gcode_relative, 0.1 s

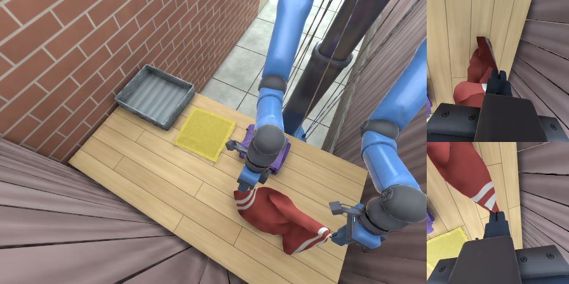R 676 -82 337, 37 -1 -93, 93 1 37, 2. L 673 221 335, 37 0 -93, 93 1 37, 2. Base. Camera 828 -82 977, -34 -23 -91, -50 86 -3

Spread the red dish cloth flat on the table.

T1 G91 G1 X2.7 Y-8.4 Z1.1 A-0.1 B-0.4 C0.2 S5.3
T2 G91 G1 X2.2 Y-0.2 Z1.4 A0.0 B-0.4 C0.0 S3.5
